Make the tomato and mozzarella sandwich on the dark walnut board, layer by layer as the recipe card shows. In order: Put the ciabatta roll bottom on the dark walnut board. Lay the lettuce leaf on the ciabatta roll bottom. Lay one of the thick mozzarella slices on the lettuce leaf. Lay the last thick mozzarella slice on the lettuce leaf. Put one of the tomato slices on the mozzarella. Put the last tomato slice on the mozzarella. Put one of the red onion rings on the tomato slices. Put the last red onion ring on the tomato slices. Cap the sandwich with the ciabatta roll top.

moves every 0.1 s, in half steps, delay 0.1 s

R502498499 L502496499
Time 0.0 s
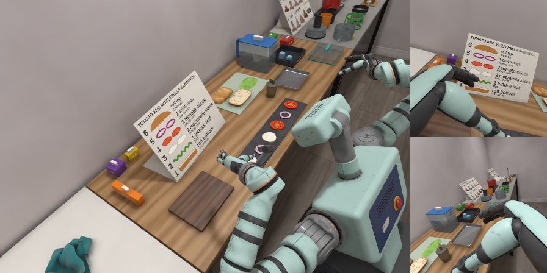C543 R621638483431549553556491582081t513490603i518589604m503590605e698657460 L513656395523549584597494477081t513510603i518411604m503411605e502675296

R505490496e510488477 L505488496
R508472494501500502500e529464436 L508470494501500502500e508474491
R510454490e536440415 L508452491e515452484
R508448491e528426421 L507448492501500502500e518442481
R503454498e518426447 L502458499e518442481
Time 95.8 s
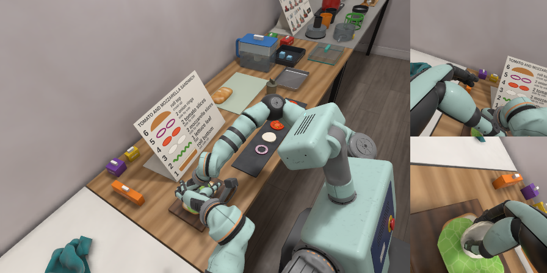C543 R473708389514599497402514516015t513525605i520553605m505553605e547640432 L485644359512549587599494489081t513510603i518411604m503411605e493658255

R494496502502500506500t500498500i500502500m500502500
R496496501t500493500i500507500m500507500
R496496501t500498500i500501500m500501500
Rt500493500i500506500m500506500
R498496501500500503500t500498500i500501500m500501500
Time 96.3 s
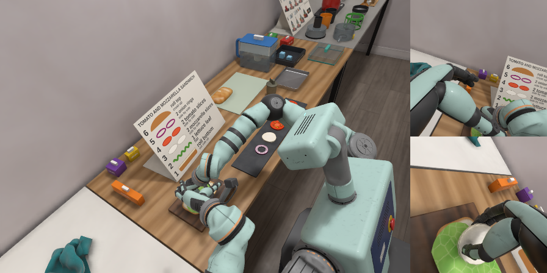C543 R471708389509600499402509516029t513519605i520560605m505561605e546641432 L485644359512549587599494489081t513510603i518411604m503411605e493658255

R498496501t500493500i500507500m500507500
R498494501t500493500i500507500m500507500
R498484501
R498470501t500499500i500501500m500500499
R503456500t500496500i500504500m500504500
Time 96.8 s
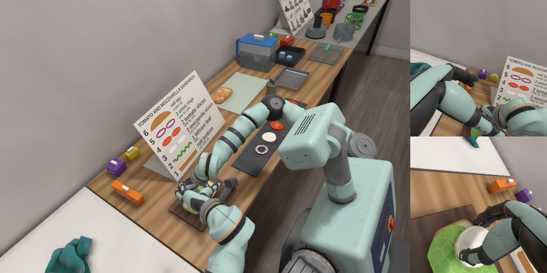C543 R469706390508600498402508516045t513511605i520568605m505569605e546641431 L485644359512549587599494489081t513510603i518411604m503411605e493658255

R511448502t500491500i500509500m500509500
R534450505t500485500i500514500m500515500
R554458505t500487500i500513500m500512500
R562464506
R560470507m500503500
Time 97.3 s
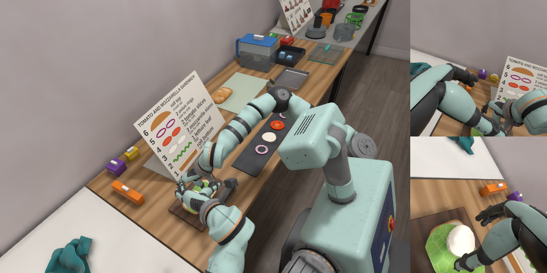C543 R475695390508600498402508516072t512497605i520582606m505582605e552633434 L485644359512549587599494489081t513510603i518411604m503411605e493658255

R549478506
R532484503
R518490501
hold
hold
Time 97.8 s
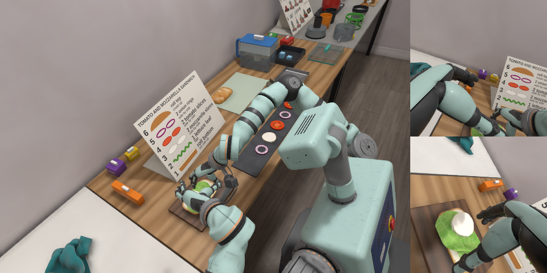C543 R486690391508600498402508516078t512494605i520585606m505584605e559627439 L485644359512549587599494489081t513510603i518411604m503411605e493659255

hold
B497497500
B489488500
B479477501
B471467501
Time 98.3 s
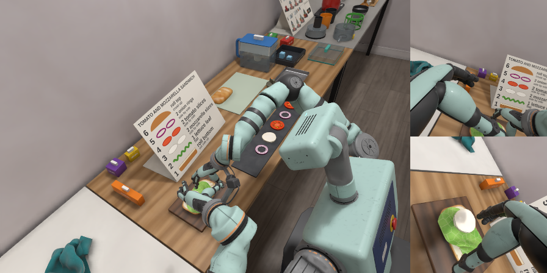C543 R489691392509600498402509516078t512494605i520585606m505584605e562627440 L488645359512548587599494489081t513510603i518411604m503411605e496658256

B467462500
B467463501
B472468501
B480478500
B491490500
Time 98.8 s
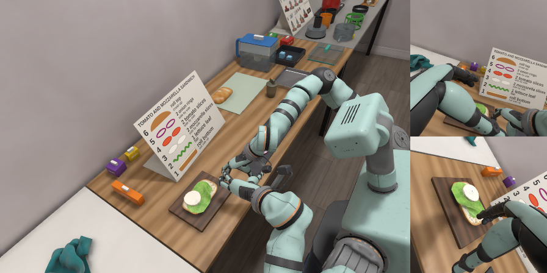C543 R516689398508600498402508516078t512494605i520585606m505584605e586627445 L515644365511549587599495490081t513510603i518411604m503411605e520659261

hold
hold
hold
hold
hold
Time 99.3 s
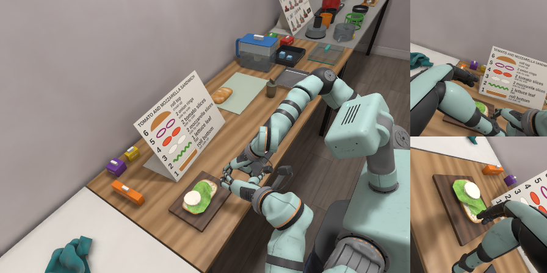C543 R516690398508600498402509516078t512494605i520585606m505584605e589627446 L515644365512549587599494490081t513510603i518411604m503411605e523659261

hold
hold
hold
hold
R512500516500502500500
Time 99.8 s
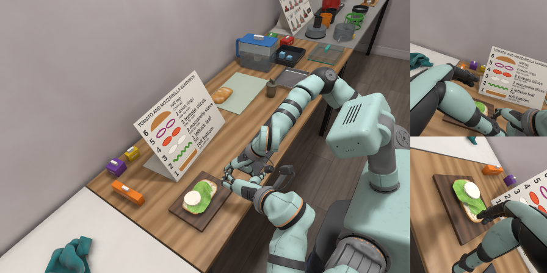C543 R516690398508600498402508516078t512494605i520585606m505584605e589627446 L515644365512549587599494490081t513510603i518411604m503411605e523659261

R522506536501504502500
R532510559501508502500
R539514576501510502500
R545518586501512502500
R550518590501516502500
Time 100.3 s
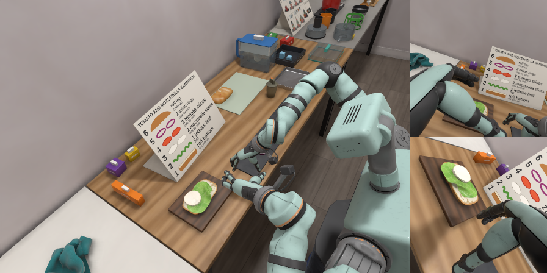C543 R523694412507600499403507522078t512494605i520585606m505584605e596627454 L515644366512549587599494490081t513510603i518411604m503411605e523658262

R550518593501518502500
R550520593502518503500
R550520593502518503500
R550520593501520502500
R548520594501520502500e564518535
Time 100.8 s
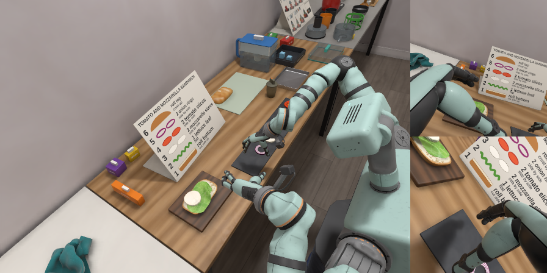C543 R536700438503600498408503538078t513494605i520585606m505584605e613631470 L515644365512549587599494490081t513510603i518411604m503411605e523659261

R551520594503518500500
R550520593504518502500
R548520591502518503500
R545518586501514502500
R542516579501510502500
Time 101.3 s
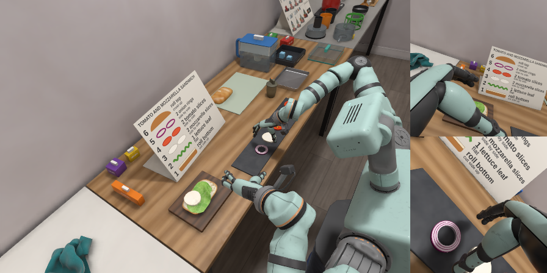C543 R549706464500600499415501553078t512494605i520585606m505584605e633638479 L515644366512549587599494490081t513510603i518411604m503411605e523659261

R532512559503508500500
R522506539502506499500
R512502519
hold
R502496499
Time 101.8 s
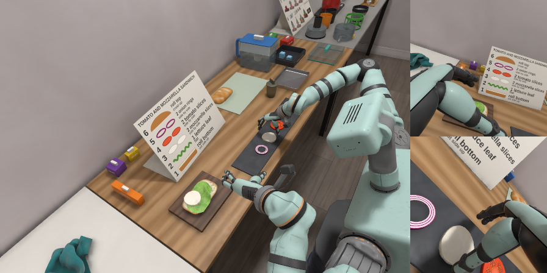C543 R555709476500600500418500558078t512494605i520585606m505584605e643643481 L515644366512549587599494490081t513510603i518411604m503411605e523659261

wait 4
R500496497
hold
hold
hold
R505510496501500502500
R507522492
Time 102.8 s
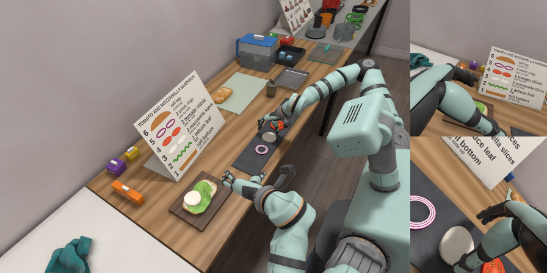C543 R555709475500600500418500558078t512494605i520585606m505584605e643643481 L515644366512549587599494490081t513510603i518411604m503411605e523659261

R508526494
R508524494e491502502
R505518496
R503514498
R502508499
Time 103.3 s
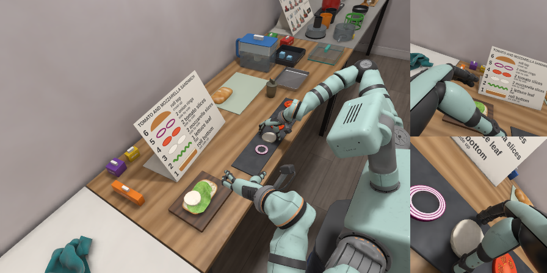C543 R556715474500600500418500558078t512494605i520585606m505584605e642644482 L515644366512549587599494490081t513510603i518411604m503411605e523659261

hold
hold
Rt500502500i500498500m500498500
Rt500504500i500496500m500495500
hold
Rt500503500i500497500m500495500
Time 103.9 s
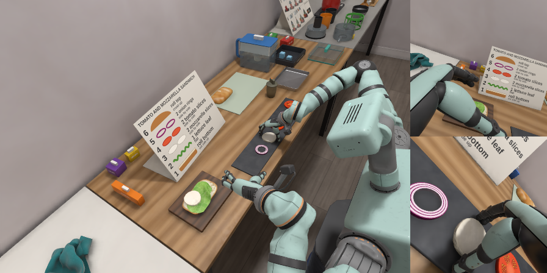C543 R556717474500600500418500558073t513496605i520583606m505582605e642645482 L515644366512549587599494490081t513510603i518411604m503411605e523659261

Rt500503500i500496500m500496500
Rt500503500
Rt500501500i500501500m500499500
Rt500501500i500501500m500499500
Rt500499500
Rt500501500i500499500
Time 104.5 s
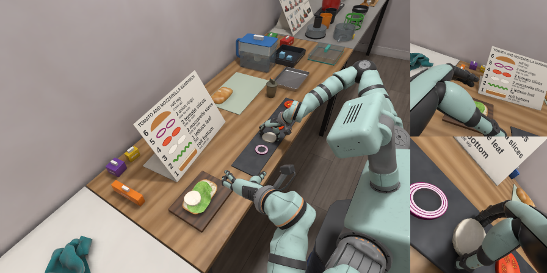C543 R556717474500600500418500558064t513501605i520579606m505577605e642645482 L515644366512549587599494490081t513510603i518411604m503411605e523659261

hold
Rt500501500
Rm500499500
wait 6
R495498504
R487498510
R482496513
R481496514
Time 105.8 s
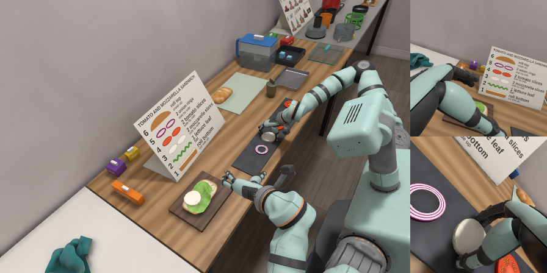C543 R554717475500600500418500558063t513502605i520579606m505576605e640645482 L515644366512549587599494490081t513510603i518411604m503411605e523659261

R482496513
R486496511
hold
hold
hold
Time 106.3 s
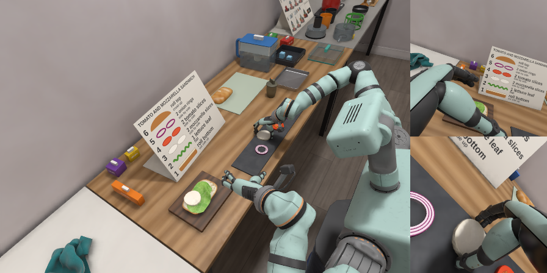C543 R550717478500600500418500558063t513502605i520579606m505576605e637645482 L515644366512549587599494490081t513510603i518411604m503411605e523659261

R501500502495502496500t500502500i500498500m500499500
R498502501491502492500t500503500
R498502501490500487500m500498500
R498506501492500486500t500503500i500498500
R498508501494500492500t500503500m500497501
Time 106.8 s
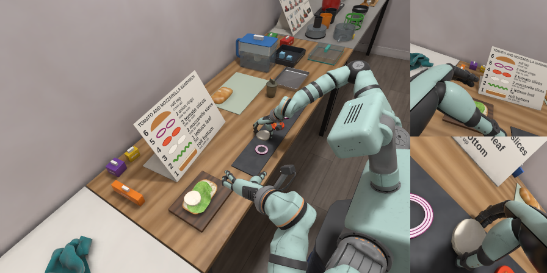C543 R549717479505600496419507558060t513503605i520577606m505575605e635644482 L515644365512549587599494490081t513510603i518411604m503411605e523659261

R500508503496500495500i500498500
R500508503t500503500i500498500
R500508503495500496500t500503500i500498500m500498501
R500508503t500503500i500498500
R500508503496500495500t500503500i500498500m500499501
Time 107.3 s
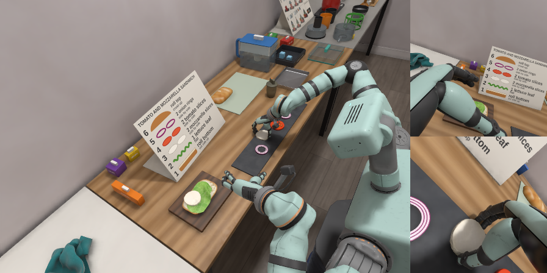C543 R548717479509599493419511558054t513506605i520574606m505570604e633644481 L515644365512549587599494490081t513510603i518411604m503411605e523659261

R500506500t500503500i500498500
R501506502498500497500t500504500i500498500m500500502
R501506502i500498500
R501506502498500497500t500504500m501500502
R501506502t500504500i500498500
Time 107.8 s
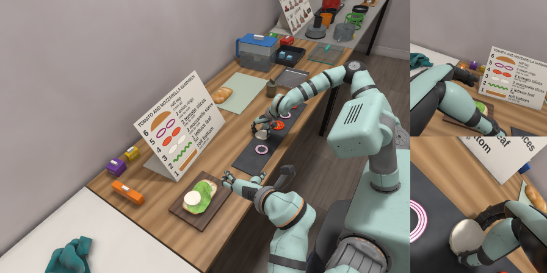C543 R547717480511599492420513558049t513508605i520572606m505567603e631644481 L515644365512549587599494490081t513510603i518411604m503411605e523659261

R501506502496500498500
R500506500495500496500t500504500i500498500m500501502
R500506500t500505500i500498500
Rm500501502
Ri500498500
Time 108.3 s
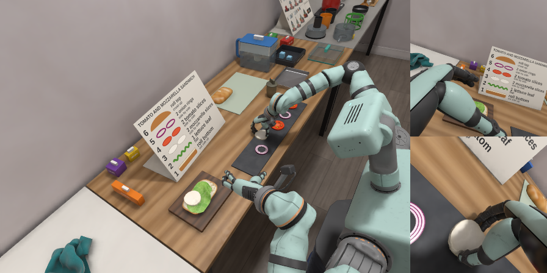C543 R547717481512599491420515558045t513509605i520569606m505564603e630644481 L515644366512549587599494490081t513510603i518411604m503411605e523659261

Rt500505500i500498500m500501502
Rt500505499
Ri500498499m501500501
R506512498498498497500t500505499i500497499
R506516498
Ri500498500m500499502
R508514497498500497500t500504500
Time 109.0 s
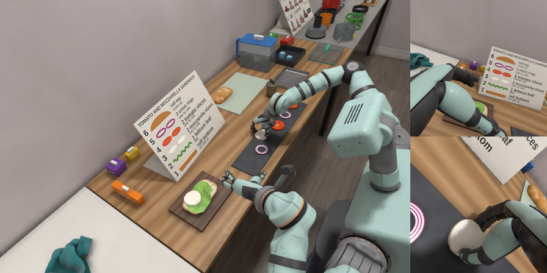C543 R547717481513599491419516557040t513512604i520566605m505563602e630644481 L515644365512549587599494490081t513510603i518411604m503411605e523659261

hold
hold
Ri500498500
Rt500505500
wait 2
R506516498496500495500t500506499i500497500m500499502
R506518498495500494500
R506520498494500495500
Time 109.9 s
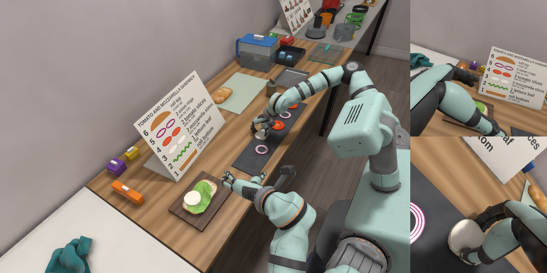C543 R546717481514599491420517557037t513514604i520566605m505561602e629644481 L515644365512549587599494490081t513510603i518411604m503411605e523659261

R506518501494502495500
R506518501m501500503
R506516501496500495500t500505500
R504516499495500494500i500498500m500501503
R504516499495500494500i500498500m500501503
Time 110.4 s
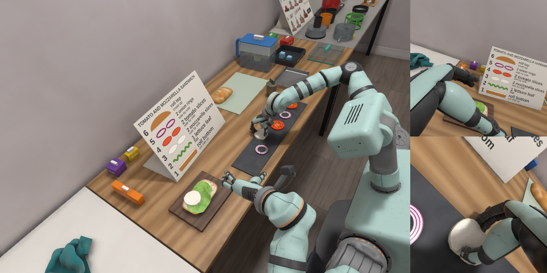C543 R546717481516598488420520557034t513515604i520564605m505559601e628645481 L515644365512549587599494490081t513510603i518411604m503411605e523659261

R504516499t500505500i500497500m500501504
R506514498495500496500t500504500i500497500m500501504
Rm500501504
R509514498496500495500t500504499i500497499m501500503
hold
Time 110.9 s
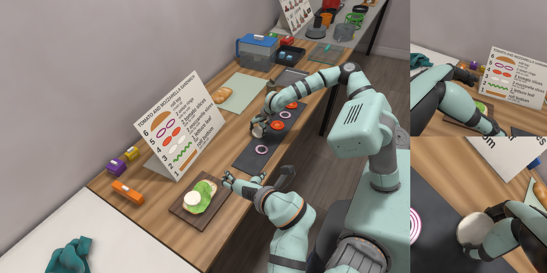C543 R545717481518597487421522556026t513520604i520561605m505556601e627645481 L515644365512549587599494490081t513510603i518411604m503411605e523659261

Ri500497500
Rt500502500m500503504
Rt500503500i500496500m500502504
R506512498t500505499i500495499m500501503
R506510498495500496500t500506499i499494499m500500503
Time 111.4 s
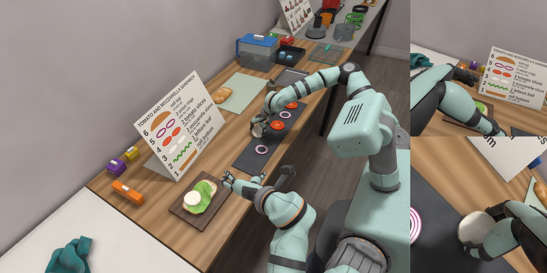C543 R545718481519597487421523556021t513523604i520561605m505552601e627645481 L515644365512549587599494490081t513510603i518411604m503411605e523659261

R507508500494500495500i499494499
R507508500495500494500t500505499
R506506498496500495500i500493499m500502502
R506506498496500495500m500502502
R506504498t500503499m500501502
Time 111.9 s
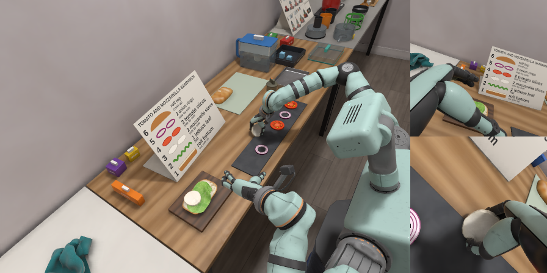C543 R545717482522596484422527556013t513528603i520559605m505549602e626645481 L515644365512549587599494490081t513510603i518411604m503411605e523659261

R506504498498500497500i499493499
R504502499
hold
R504500499499500498500t500502500i499493499
Rm500501502
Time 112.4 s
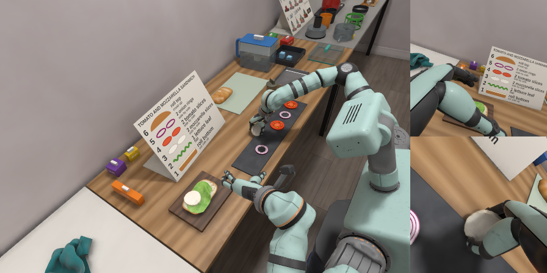C543 R545717482523596483422529556011t513529602i520559605m505548602e625645480 L515644366512549587599494490081t513510603i518411604m503411605e523659261

R504500499499500498500t500502500m500501501
Rt500503499i499492498
Rm500500501
hold
Ri499492499
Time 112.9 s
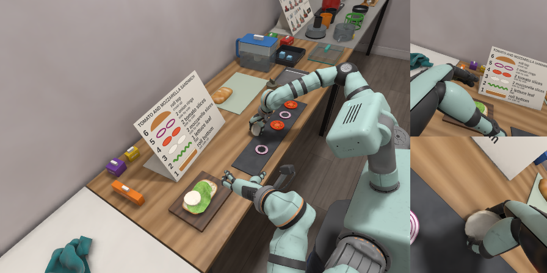C543 R545717482524596483422530556009t514531602i520558605m505548603e624645480 L515644366512549587599494490081t513510603i518411604m503411605e523659261

R506498498t500501500i499493499m500501501
R506494498t500500501i500494499m500502501e495494496
R504488499501498502500t500501500i499492498m500501500
hold
R503494498500500500500m500498500
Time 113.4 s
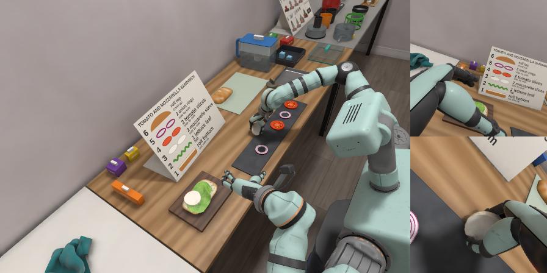C543 R545716482523596483422529555009t514530603i520554605m505549604e625643480 L515644366512549587599494490081t513510603i518411604m503411605e523659261

Rt500502500
Rt500503499
Rt500505499i500498500m500498499
R503498500i500497500m500497499
Rt500505499
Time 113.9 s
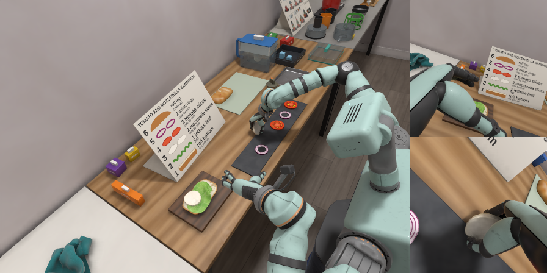C543 R545716482524596483422529555006t514532603i519551604m505548604e625643480 L515644366512549587599494490081t513510603i518411604m503411605e523659261

Ri500497499m500497499
Rt500505498i500497499m500497499
Rm500496499
R500496500t500505498
R499496498
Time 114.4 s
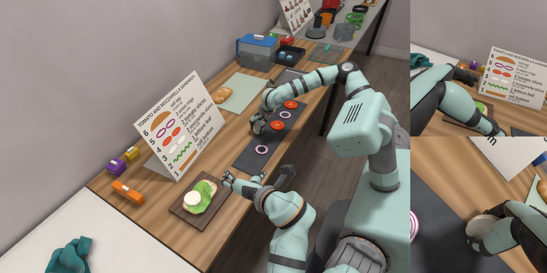C543 R545716482524596483422529555003t514533603i520549604m505547604e625643480 L515644366512549587599494490081t513510603i518411604m503411605e523659261

hold
R502496499501500502500
hold
Rt500505499
hold
